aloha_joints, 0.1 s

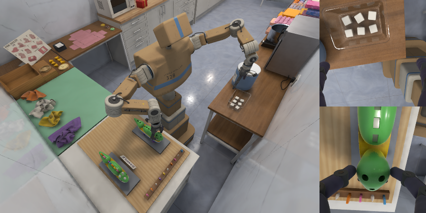R joints 118 63 -125 129 -75 2 53, 292 -377 955, 2 0 -100, -16 99 0, 50, tips 0 -33 146, 0 34 147. L joints 123 38 -126 88 -76 26 -135, 431 358 1042, 0 0 -100, 0 -100 0, 126, tips 0 75 146, 0 -74 147. Torso joints 543. Base. Camera 713 -653 1915, -49 37 -79, 67 74 -7
[2.155, 0.662, -2.207, 1.540, -1.323, 0.448, -2.350, 1.00, 0.000, 0.075, 0.146, 0.000, -0.074, 0.147, 2.064, 1.108, -2.175, 2.258, -1.301, 0.036, 0.933, 0.40, 0.000, -0.033, 0.146, 0.000, 0.034, 0.147, 0.543, 0.000, 0.000, 0.000]

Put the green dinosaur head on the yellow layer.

[2.155, 0.662, -2.207, 1.541, -1.323, 0.448, -2.350, 1.00, 0.000, 0.075, 0.146, 0.000, -0.074, 0.147, 2.133, 1.114, -2.140, 2.276, -1.361, 0.115, 0.948, 0.27, 0.000, -0.026, 0.146, 0.000, 0.025, 0.146, 0.543, 0.000, 0.000, 0.000]
